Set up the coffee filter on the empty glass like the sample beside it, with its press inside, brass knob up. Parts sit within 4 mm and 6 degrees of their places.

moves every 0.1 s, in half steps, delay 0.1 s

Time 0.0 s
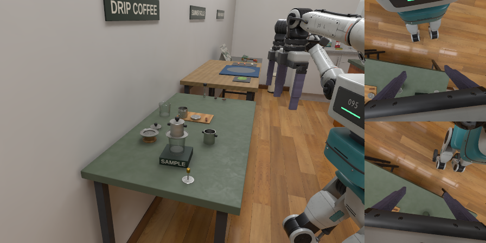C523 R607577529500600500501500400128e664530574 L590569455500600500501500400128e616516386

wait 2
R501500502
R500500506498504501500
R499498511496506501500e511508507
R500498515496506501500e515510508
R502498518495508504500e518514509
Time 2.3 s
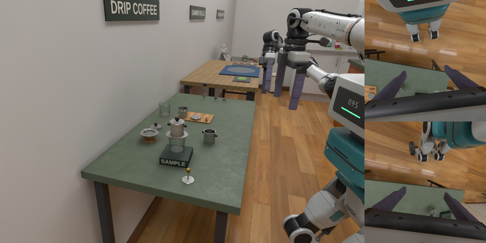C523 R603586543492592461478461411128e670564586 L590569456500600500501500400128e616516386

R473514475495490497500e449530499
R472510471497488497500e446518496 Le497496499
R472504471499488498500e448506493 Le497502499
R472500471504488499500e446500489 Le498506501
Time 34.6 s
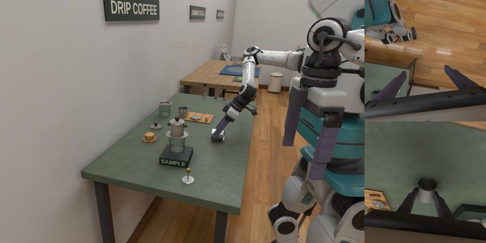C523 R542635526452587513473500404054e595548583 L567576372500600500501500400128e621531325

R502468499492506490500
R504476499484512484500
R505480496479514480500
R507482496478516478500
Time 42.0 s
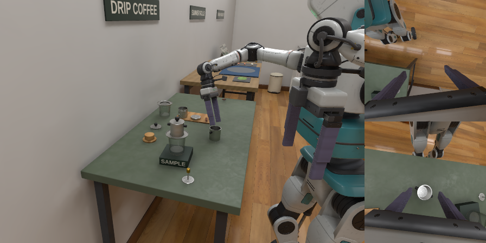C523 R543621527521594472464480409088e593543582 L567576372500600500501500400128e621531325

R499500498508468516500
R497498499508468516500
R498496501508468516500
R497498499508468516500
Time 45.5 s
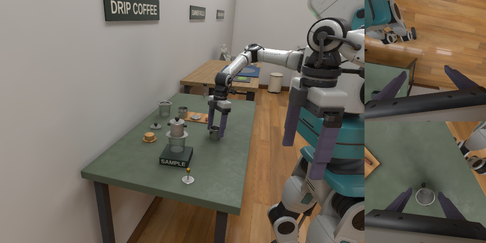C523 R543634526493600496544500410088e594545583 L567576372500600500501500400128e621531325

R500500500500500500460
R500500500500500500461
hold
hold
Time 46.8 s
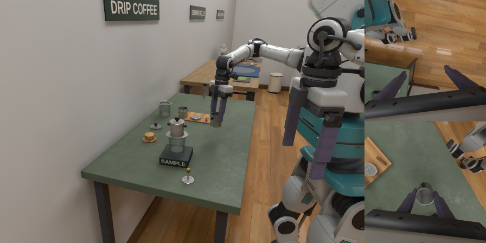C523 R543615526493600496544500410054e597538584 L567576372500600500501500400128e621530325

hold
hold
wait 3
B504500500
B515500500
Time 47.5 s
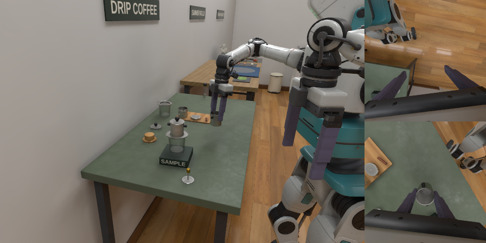C523 R543614526493600496544500410054e596537584 L567576372500600500501500400128e621530325

B530500500
R494502500 B544500500
B553500500
B556500500
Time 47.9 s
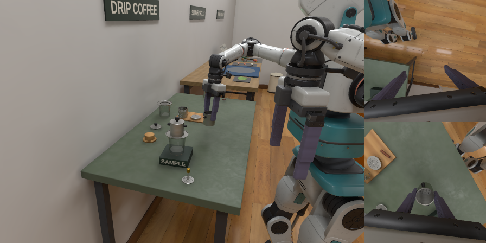C523 R528614526493600496544500410054e579537584 L553576372500600500501500400128e603530325

B554500500
B546500500
B534500500
B519500500
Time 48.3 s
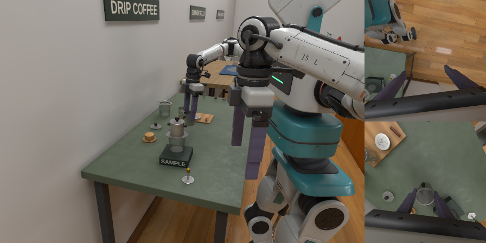C523 R507615526493600496544500410054e562537584 L532576372500600500501500400128e586530324

hold
hold
hold
hold
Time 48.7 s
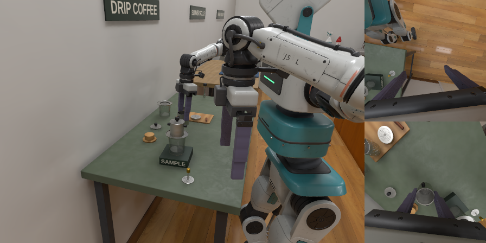C523 R503614526493600496544500410054e557537584 L528576372500600500501500400128e582530324

hold
hold
hold
R500482500500502500500
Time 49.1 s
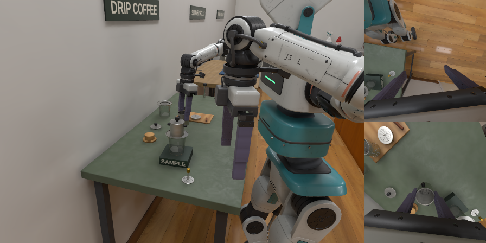C523 R503614526493600496544500410054e557537584 L528576372500600500501500400128e582530324

R497466505500508500500
R489460529500520500500
R479464557500530500500
R471476583500534500500
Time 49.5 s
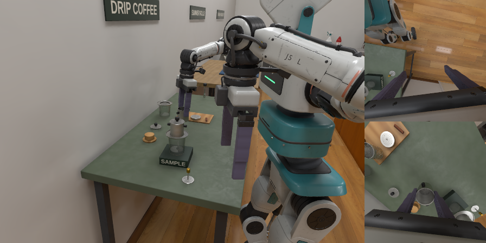C523 R502609528492600497537500407054e559536585 L528576372500600500501500400128e582530324

R463488599500534500500
R459494606500536500500
R461496605502536499500e513500506
R460496604503536501500e505498503
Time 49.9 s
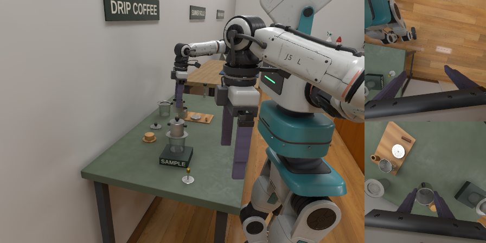C523 R493605552493600498508499400054e565537588 L528576372500600500501500400128e582530324

R460494604503536501500e497498499
R461496605503534501500e492498496
R461496605503534501500
R460496604503536501500
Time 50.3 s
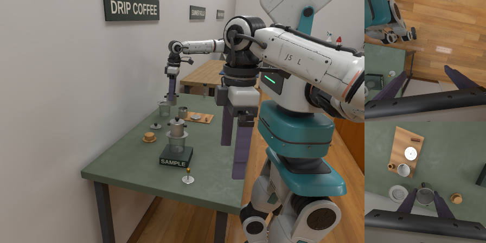C523 R485604575493600501482499402054e563537587 L528576372500600500501500400128e582530324

R460496602503536501500
R464508590503534501500
R471522573503534501500
R483530544503526501500
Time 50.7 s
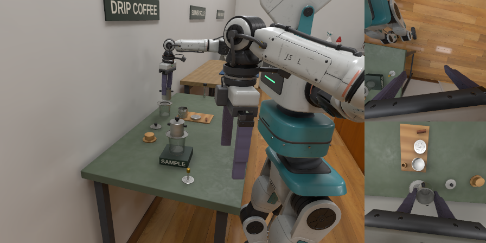C523 R477605595493600503456500410054e555538583 L528576372500600500501500400128e582530324

R491528518501516502500
R497520503
R498510501500502500500
hold
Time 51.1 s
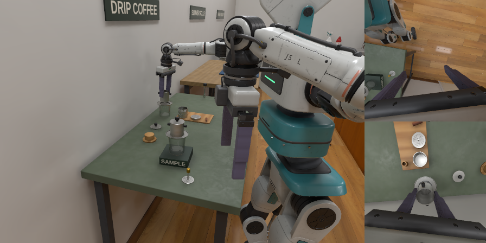C523 R476610599493600504447499415054e554540582 L528576372500600500501500400128e582530324

hold
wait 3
R500502500
R502506499
R502510499
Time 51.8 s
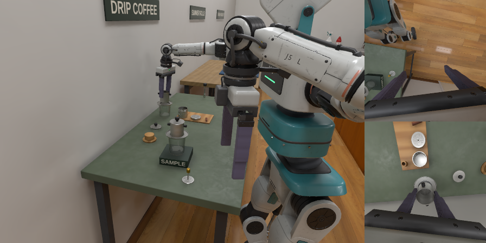C523 R475611599493600504447500415054e554540582 L528576372500600500501500400128e582530324

R500512500
R500512500
R500512500
R500510500
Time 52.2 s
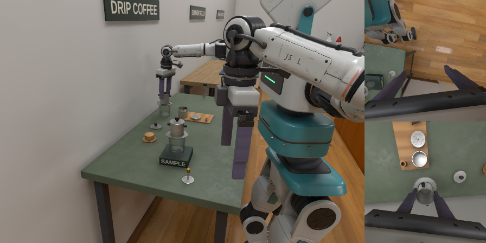C523 R476613599493600504447500415054e554541582 L528576372500600500501500400128e582530324

R500508500
R500504500
R500502500
hold
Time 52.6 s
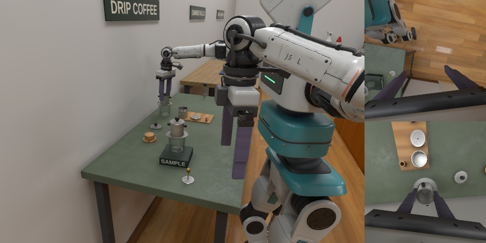C523 R476615599493600504447500415054e554541582 L528576372500600500501500400128e582530324

hold
R500500500500500500522
hold
hold
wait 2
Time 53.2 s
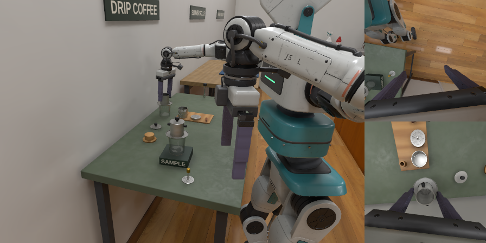C523 R476615599493600504447500415076e554541582 L528576372500600500501500400128e582530324

hold
R500496500
R500482500
R500460500
R500430500
R501414489500500500470
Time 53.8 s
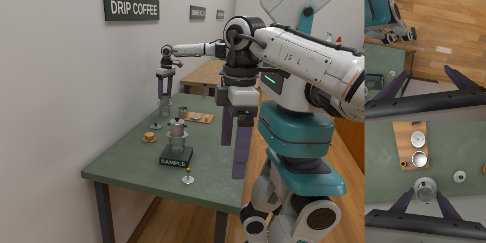C523 R476611599493600504447500415076e554540582 L528576372500600500501500400128e582530324

R503424457499500498500e503464497
R505446427
R507472405
R508488396
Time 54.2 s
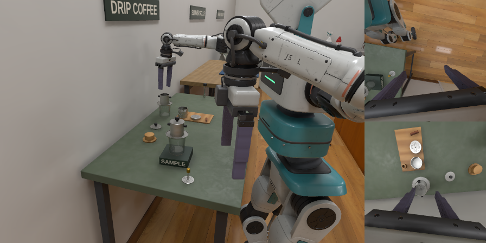C523 R476594588493600504447500415047e556533582 L528576372500600500501500400128e582530324

R507494393
R506494391497500497500
R507494393e482484483
R507496393
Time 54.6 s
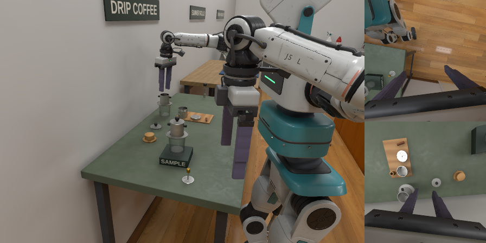C523 R478592565495600504447500415046e554531580 L528576372500600500501500400128e582530324

R507494393
R509494392497500499500
R509494394
R511494393
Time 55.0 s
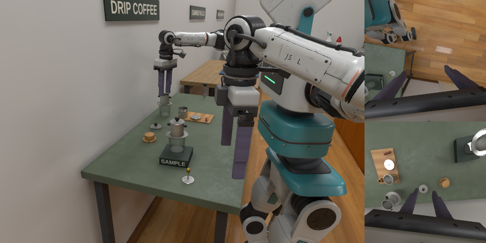C523 R479591544495600503447500416046e549529576 L528576372500600500501500400128e581530324

R513494393499500498500
R517494393e467480456
R520494394497500499500
R523492396
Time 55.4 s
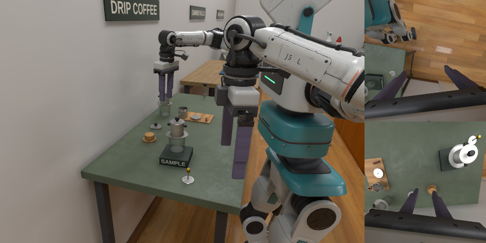C523 R483590518496600504446501416046e540525565 L528576372500600500501500400128e581530324

R524494395497500499500
R527494396
R529494398e472484442
R531494397497500499500e476480439
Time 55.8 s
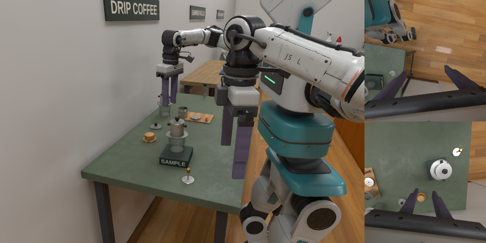C523 R489588495497600503446501416046e533522553 L528576372500600500501500400128e581531324

R532492399
R532492399
R531494397497500499500
R533498396
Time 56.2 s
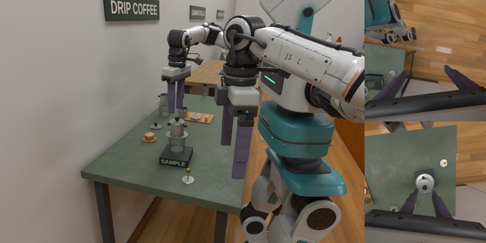C523 R496587473497600502446500416046e528519538 L528576372500600500501500400128e581530324

R532508399
R531522403499498498500
R528544413
R524566427497500499500e490526438
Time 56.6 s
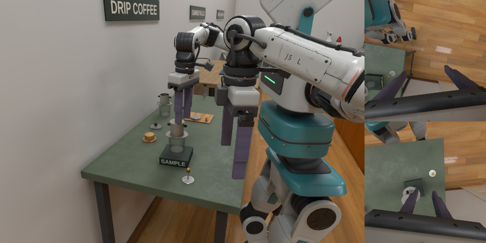C523 R502589454498600502446501416046e526520524 L528576372500600500501500400128e581530324

R517586448
R510596467497500499500
R503600484
R501592496
